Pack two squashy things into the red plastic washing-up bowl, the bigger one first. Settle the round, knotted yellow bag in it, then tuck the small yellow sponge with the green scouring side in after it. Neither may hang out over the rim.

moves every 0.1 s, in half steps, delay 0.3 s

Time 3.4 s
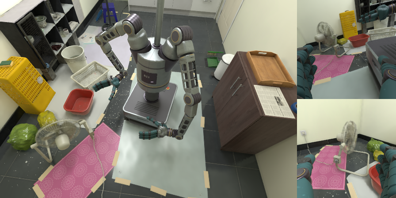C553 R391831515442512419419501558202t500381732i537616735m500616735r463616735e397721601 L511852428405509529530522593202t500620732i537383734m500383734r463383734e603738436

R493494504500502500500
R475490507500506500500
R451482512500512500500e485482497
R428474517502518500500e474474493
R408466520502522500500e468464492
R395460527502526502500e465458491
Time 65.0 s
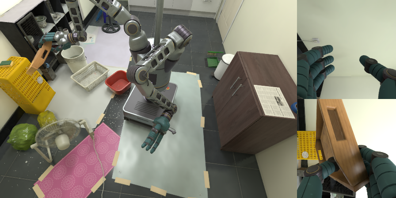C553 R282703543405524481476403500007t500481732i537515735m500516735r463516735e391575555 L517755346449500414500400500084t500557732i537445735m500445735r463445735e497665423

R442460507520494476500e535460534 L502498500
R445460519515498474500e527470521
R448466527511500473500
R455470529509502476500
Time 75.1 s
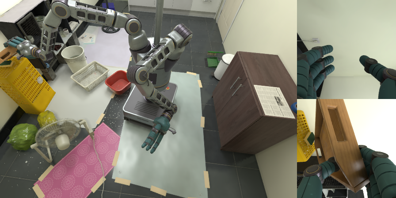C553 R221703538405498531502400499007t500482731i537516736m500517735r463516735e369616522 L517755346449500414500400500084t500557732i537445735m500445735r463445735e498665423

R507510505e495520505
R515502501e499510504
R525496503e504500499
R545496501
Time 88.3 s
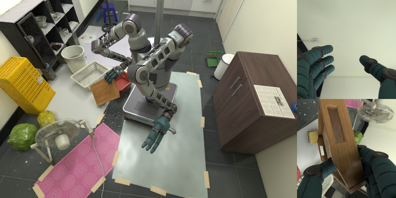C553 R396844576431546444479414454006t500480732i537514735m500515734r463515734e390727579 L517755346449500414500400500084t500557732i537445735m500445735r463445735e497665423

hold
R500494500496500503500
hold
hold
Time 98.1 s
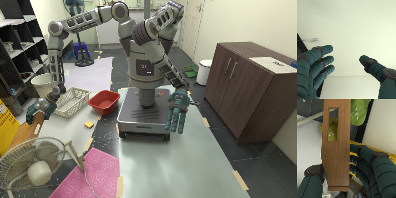C536 R268716482430566474441426468004t500483731i537516735m500515734r463514734e334561559 L535634391471500404500400500084t500557732i537445735m500445735r463445735e496544461

R519500519e497474486
Re497474480
Re497476478
Re497474478
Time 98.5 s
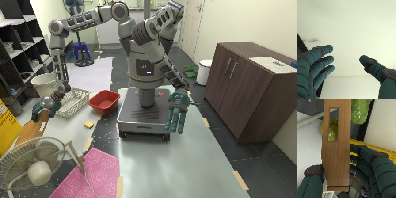C536 R274716487430567475441426469004t500483731i537516735m500515734r463514734e334561562 L535634391471500404500400500084t500558732i537445735m500445735r463445735e496544461

Re497474478
R506500508e499474480
Re499474480
R500496506508500490500e497476484
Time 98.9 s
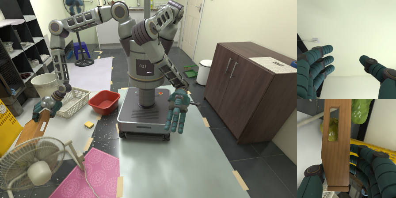C536 R274717487430567475440426469004t500483731i537517735m500515734r463514734e333561562 L535634391471500404500400500084t500557732i537445735m500445735r463445735e496544461

R494492504506498492500e496478492
R480484501504492498500e496478504
R466474496500484504500r500491497e495480516
R454468492498478510500e495488530
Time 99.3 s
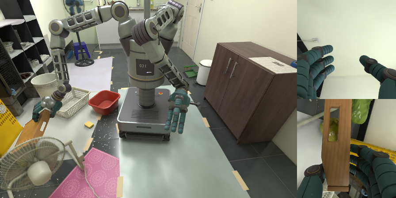C536 R274717487430566475441425469004t500483731i537517735m500515734r463514734e334561562 L535634391471500404500400500084t500557732i537445735m500445735r463445735e496544461

R445458485493474516500e498498546
R445456485489472517500e500508550
R445456485487472519500e503518552
R447458485487472521500e507528552
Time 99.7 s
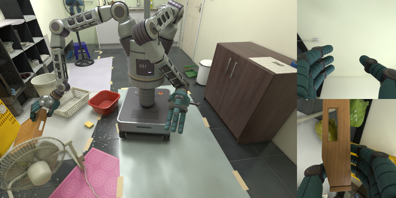C536 R266712485429561465450421464003t500483731i537514735m500514734r463514734e333561568 L535634391471500404500400500084t500558732i537445735m500445735r463445735e496544461

R445456485485472521500e511536553
R447458487485472521500e514542543
R448462489485474521500i500486494m500488495r500487495e517546529
R460480492487480519500e519554511
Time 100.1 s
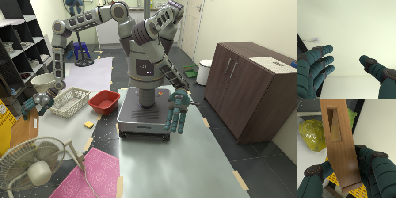C536 R255705481431549447468414461005t500483731i537515735m500516735r463516735e334565578 L535634391471500404500400500084t500557732i537445735m500445735r463445735e496544461

R468494496487486517500m500486494r500484493e524560497
R484514497e527566487
R494530500494498508500e531566483
R498536500e531564477
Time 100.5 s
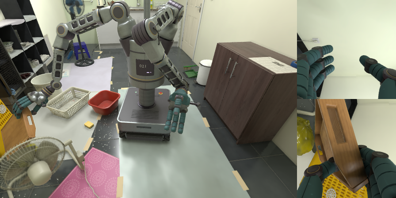C536 R244702478438537431485408464006t500483731i537515735m500517735r463518736e336574580 L535634391471500404500400500084t500557732i537445735m500445735r463445735e496544461

R500536502498502504500e529556477
R504526500502502502500e519532483
R504514502506504498500e506506490
R504500506510504492500e490474498
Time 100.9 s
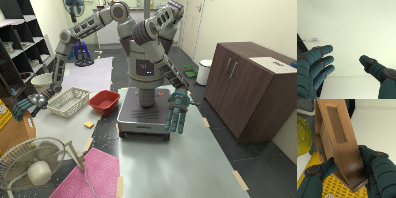C536 R243711478439536430487408464006t500483731i537515735m500517735r463518736e341584577 L534634391471500404500400500084t500557732i537445735m500445735r463445735e496544461

R506490506515504489500e480450499
R508486508519504487500e476438495
R512486507519504485500e479434487
R515488513519502483500e479434481
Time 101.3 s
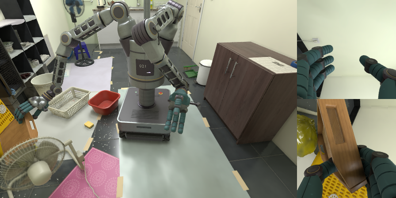C536 R244714478439544434482411458005t500483731i537515735m500516735r463517736e338579576 L535634391471500404500400500084t500557732i537445735m500445735r463445735e496544461

R519492517519502483500i500489495m500489495e481438471
R523496525519504485500e485442469
R529500527517504485500e490448465
R534504534515504487500t500522490i500492496m500491496r500488495e494452468
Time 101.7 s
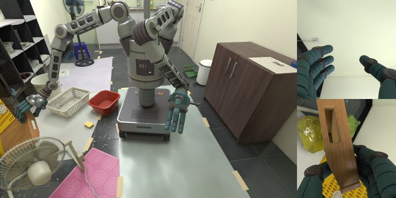C536 R246714481444560443471421446004t500482732i537512734m500514734r463515735e334565572 L535634391471500404500400500084t500557732i537445735m500445735r463445735e496544461

R538502538513504489500e495454470
R544500544510506490500e495456476
R546500544508508490500e497462484
R533500530
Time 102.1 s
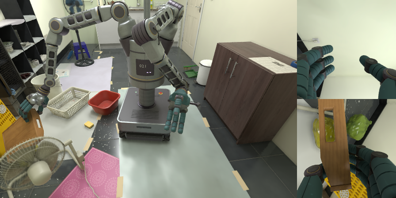C536 R252716487448571452462431439004t500481732i537511733m500513733r463514734e332555566 L535634391471500404500400500084t500558732i537445735m500445735r463445735e496544461

R513498515
hold
hold
R525494521506504492500
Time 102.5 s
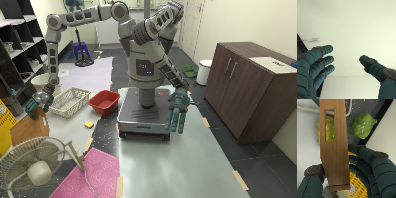C536 R259717494447572455459432439004t500482732i537512733m500514733r463515734e331551566 L535634391471500404500400500084t500557732i537445735m500445735r463445735e496544461

R548494540506508492500
R559496553506510492500
R558496553506510492500
R556498551506510492500
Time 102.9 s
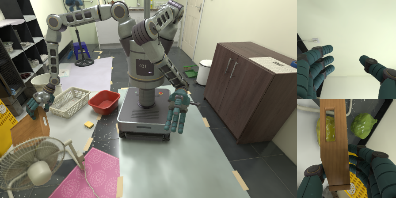C536 R262717497447572456458432439004t500482732i537513733m500514733r463515734e331549567 L534634391471500404500400500084t500557732i537445735m500445735r463445735e496544461

R556496551506510492500
R556496551506512492500
R556496551506512492500
R558496543504512492500
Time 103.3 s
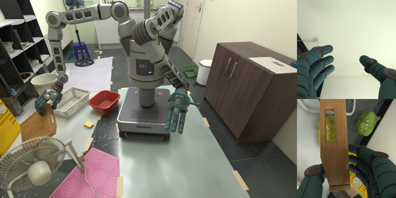C536 R274717507444572459454432442004t500482732i537513733m500514733r463515734e330546569 L535634391471500404500400500084t500557732i537445735m500445735r463445735e496544461

R562496537504516492500e499480486
R569496525506520492500e502488468
R571498515506522492500i500491497m500491497e502490460
R574496508506524492500e504496454
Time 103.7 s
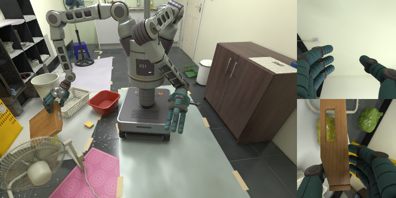C536 R287717518441572464449432447004t500482732i537513733m500514733r463515734e330545571 L535634391471500404500400500084t500558732i537445735m500445735r463445735e496544461

R576498506504526492500e504502456
R578496502504526492500e504502458
R580498502504526492500e504504462
R580496500502526492500e506508464
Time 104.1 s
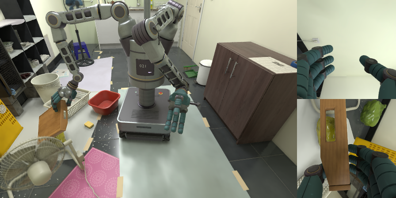C536 R300716520437572472442432455004t500482732i537513734m500514734r463515734e331548565 L534634391471500404500400500084t500558732i537445735m500445735r463445735e496544461

R578496500502526492500e506510468
R578498498502522492500e505512472
R578498496502518492500e505512474
R578496496502516492500e505512478
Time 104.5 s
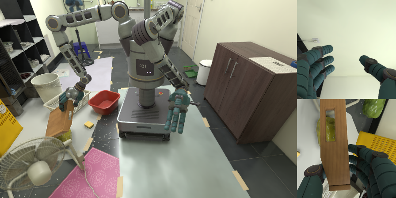C536 R317717522433572485434432467004t500483732i537513734m500514734r463515734e333555559 L535634391471500404500400500084t500558732i537445735m500445735r463445735e496544461

R576496494502512492500e505512480
R578496492502510490500e507514480
R578498492500508492500e505514484
R578496492500508492500e507516482
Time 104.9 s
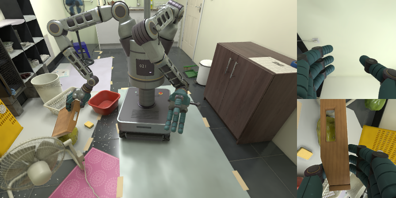C536 R330717521432572492431432473004t500483732i537513734m500514734r463515734e335562553 L535634391471500404500400500084t500558732i537445735m500445735r463445735e496544461

R580496492500508492500e507516482
R579496490500508492500e509520484
R576496492500506492500e509520486
R577496490498506492500e509520488
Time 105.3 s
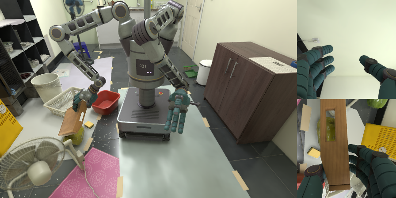C536 R346716520431573495430432476004t500483732i537513734m500514734r463515734e339570548 L535634391471500404500400500084t500558732i537445735m500445735r463445735e496544461

R573496490498506492500t500521490i500491498r500487495e509518488
R562496493498506492500e508516490
R548496494498506492500e504510496
R530496495e494494502
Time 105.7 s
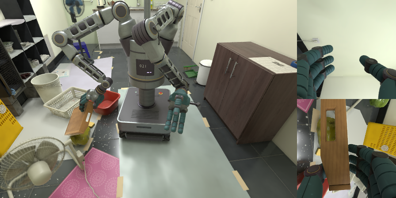C536 R361717519432573498429433479004t500483732i537513734m500514734r463515734e344579543 L535634391471500404500400500084t500558732i537445735m500445735r463445735e496544461

Re490486508
R504496496
hold
hold
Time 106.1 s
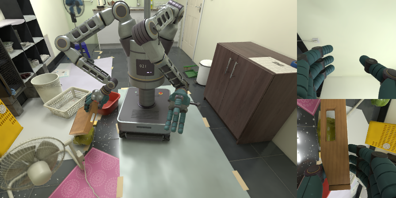C536 R369717519431573499429433481004t500483732i537513735m500514734r463515734e347583541 L535634391471500404500400500084t500558732i537445735m500445735r463445735e496544461

R500488496
R494480496
R486466495498500494500
R478454495498500498500e469448515
